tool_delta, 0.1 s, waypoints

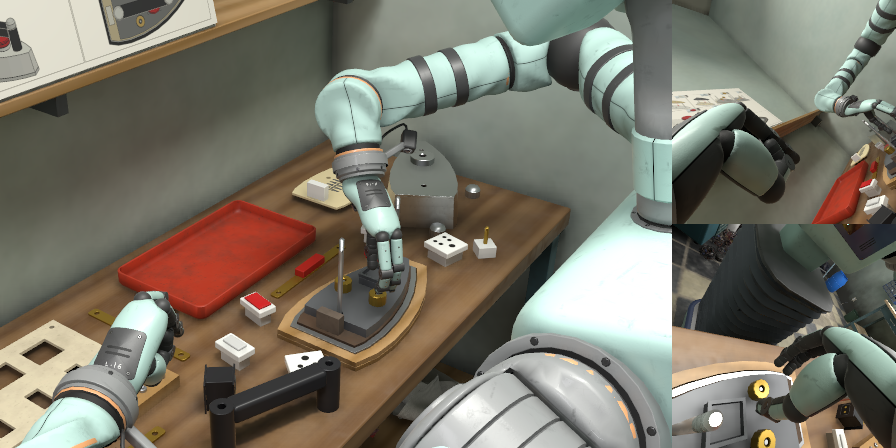R 67 577 918, 0 100 0, 27 0 -96, 38, tips 13 14 105, 20 64 105, 5 65 106. L -134 484 665, 18 53 83, -12 85 -51, 0, tips 18 -37 67, 15 -39 104, 5 -37 62. Base. Camera 650, 1 49 87, 100 -3 0

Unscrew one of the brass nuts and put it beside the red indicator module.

R500500501500500500493t500507500i500495500m500494500 L500500501499500500500t500500500i500499501m500500500 B500500500
